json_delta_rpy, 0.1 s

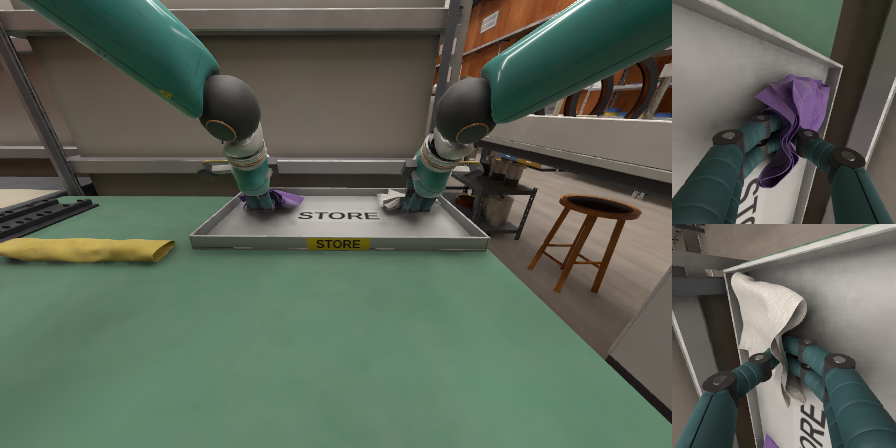R 678 -159 34, 68 0 -73, -73 0 -68, 0, tips 0 -10 147, 12 5 148, -12 7 148. L 679 148 37, 68 9 -73, 72 10 69, 0, tips 0 10 147, 12 -5 148, -12 -6 147. Base. Head 0 26. Camera 200 0 210, 90 0 -44, 0 -100 0

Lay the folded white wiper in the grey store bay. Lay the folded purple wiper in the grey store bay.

{}
